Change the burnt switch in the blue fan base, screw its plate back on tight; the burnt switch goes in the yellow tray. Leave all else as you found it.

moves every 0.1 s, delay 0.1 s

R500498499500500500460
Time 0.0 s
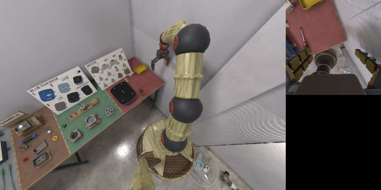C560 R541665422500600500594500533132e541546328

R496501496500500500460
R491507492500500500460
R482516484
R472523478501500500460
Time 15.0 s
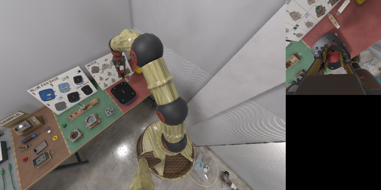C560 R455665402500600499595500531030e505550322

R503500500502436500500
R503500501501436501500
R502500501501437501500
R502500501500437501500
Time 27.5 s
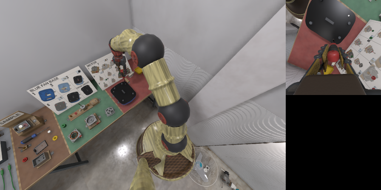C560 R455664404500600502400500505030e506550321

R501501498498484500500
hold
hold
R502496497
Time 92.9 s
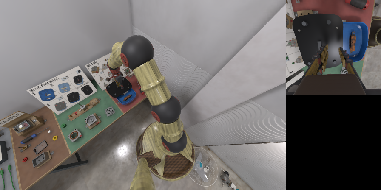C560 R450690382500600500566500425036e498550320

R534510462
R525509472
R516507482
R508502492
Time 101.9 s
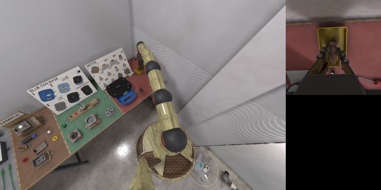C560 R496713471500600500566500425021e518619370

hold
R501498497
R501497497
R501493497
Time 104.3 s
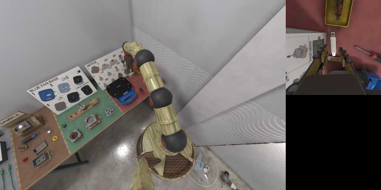C560 R466698446500600500577500437036e504587355

hold
hold
hold
R502507498
R502518498
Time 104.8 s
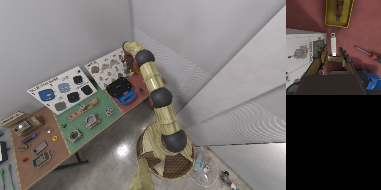C560 R467698447500600500577500437036e504587356

R503529498
R502532500
R502525500
R502515499
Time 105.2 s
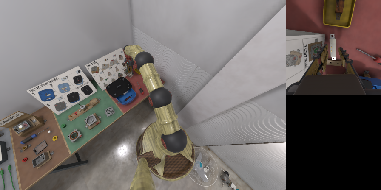C560 R467708447500600500577500437036e503593358

R502504498
hold
hold
hold
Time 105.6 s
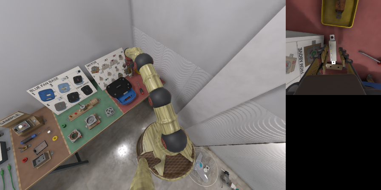C560 R467713447500600500577500437036e503595358

R501499499500500500464
hold
R501498499
hold
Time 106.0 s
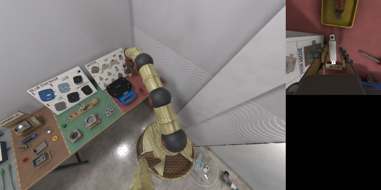C560 R467713447500600500577500437036e503595358

hold
hold
hold
hold
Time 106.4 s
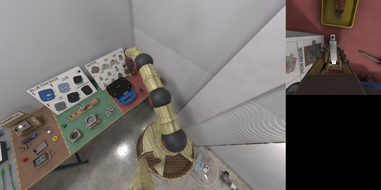C560 R467713447500600500577500437022e503595358

hold
hold
R501497499
R501491499
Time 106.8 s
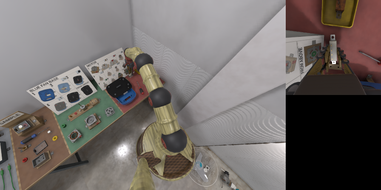C560 R467713447500600500577500437021e503595358

R501483498500499500500
R501470495500495500500
R501460489500490500500
R500453478500478500500
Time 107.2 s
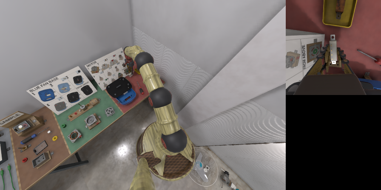C560 R467707446500600500579500439021e503591357

R499454466499466500500
R499462456499455499500
R499472451499449499500
R498485447499446499500
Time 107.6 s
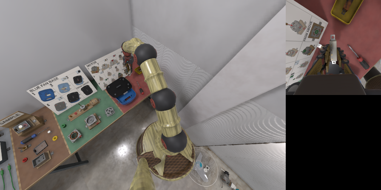C560 R466688432500600501599500488021e505568343

R498493447499444500500
R498498446499444500500
R498499446499444500500
R498498446499444499500
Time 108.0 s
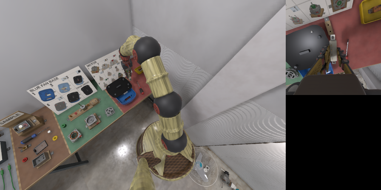C560 R465686413500600501584500554021e506558333

R498498446499444499500
R498498447499444500500
R498499447499444500500
R498499447499445500500
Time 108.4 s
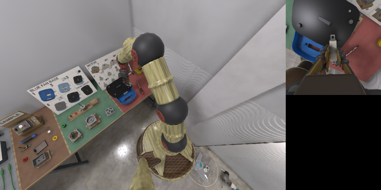C560 R464686389500600500511500599021e507547318

R498501449500447500500
R499508457500455500500
R500517467499465500500
R500528482499480500500
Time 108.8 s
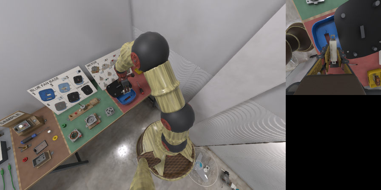C560 R463688370500600501445499583021e506544311

R501535492499491500500
R501534498
R501526499
R502516499
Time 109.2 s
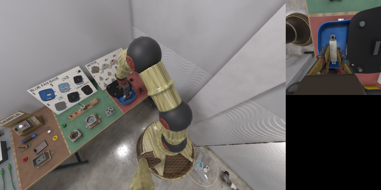C560 R463702367501600499434501575021e502550316

R502509498
hold
hold
R501498500
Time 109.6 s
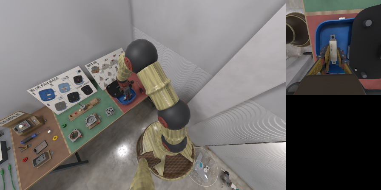C560 R463706366500600500434500575021e501552317

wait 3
R501500500
R502502500500499500500
R502503500
R502504500
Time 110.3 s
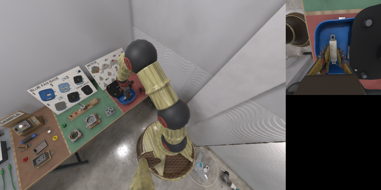C560 R463707367500600500434501575021e500552318

R501504499
R501506499
R501507499
R501508499
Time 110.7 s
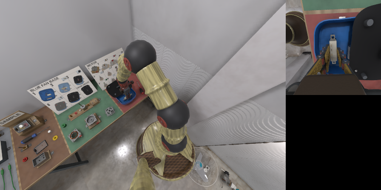C560 R462708367501600501434500575021e499553318

hold
R502508499
hold
hold
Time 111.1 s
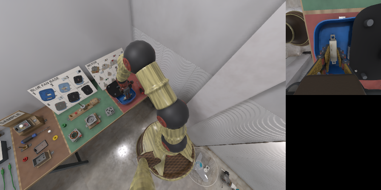C560 R462708368502600501434500575021e499553319

R502503499
R502499499
R502495499
R502492499
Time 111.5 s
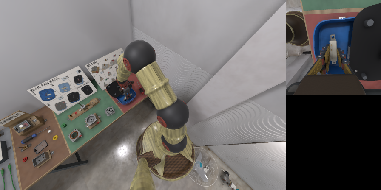C560 R463708367501600500434501575021e500553318

hold
R502495498
hold
hold
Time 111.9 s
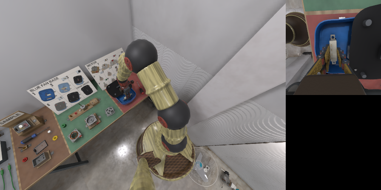C560 R463706367500600500434500575021e501552317

R501500499
R501501499500499500500
R502503499
R501504500
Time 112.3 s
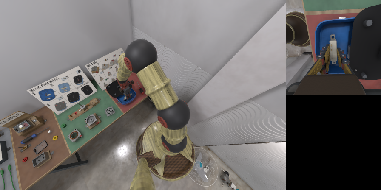C560 R463707366501600500433501575021e500552317

R501504499
R501504500
R502506499500500501500
R502507499
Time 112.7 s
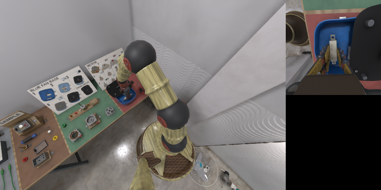C560 R463708367501600500433500575021e499553318

hold
hold
R502502499
R502498499
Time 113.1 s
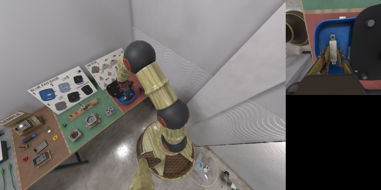C560 R462708368501600501434500575021e499553319

R502494499
R502492499
R502492499
hold
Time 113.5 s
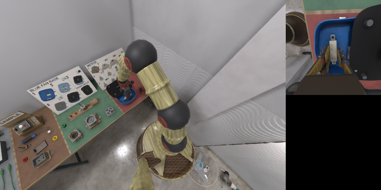C560 R463707366500600500433500575021e501552317

hold
hold
hold
hold
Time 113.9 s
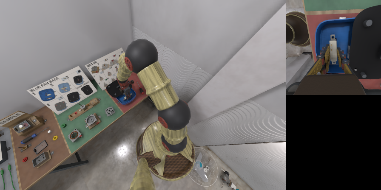C560 R463706367500600500433500575021e501552317

R500500499
R500502499
R500504499
R501504500
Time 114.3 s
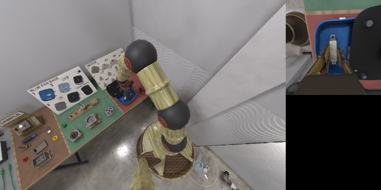C560 R463708366500600500433500574021e500552318

R501504500
R501505499
R501506499
R501507499
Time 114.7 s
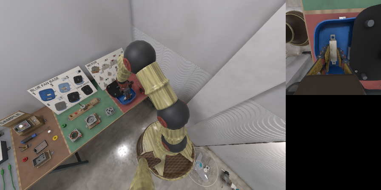C560 R462708367502600501434500575021e499553318

hold
hold
hold
R501502499
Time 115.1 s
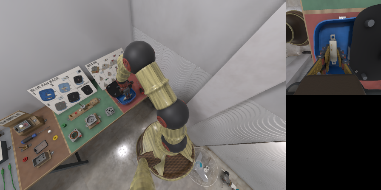C560 R462708368502600501434500575021e498553319

R502498499
R502494499
R502492498
R501492498
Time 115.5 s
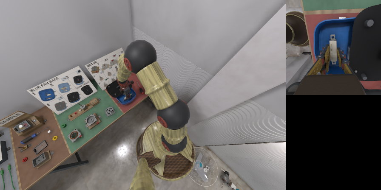C560 R463707366500600500433500574021e501552317

hold
hold
hold
hold
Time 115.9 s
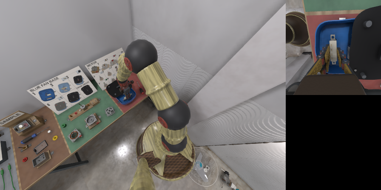C560 R462706366500600500433500574021e501552317

hold
R502499499
R502501499500501500500
R502503500
R501504500
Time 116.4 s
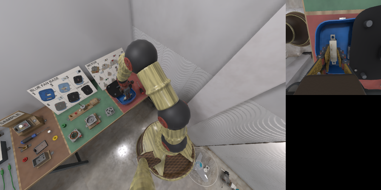C560 R463707366500600500434500575021e500552318

R501504500
R501504499
R501505499
R501506499
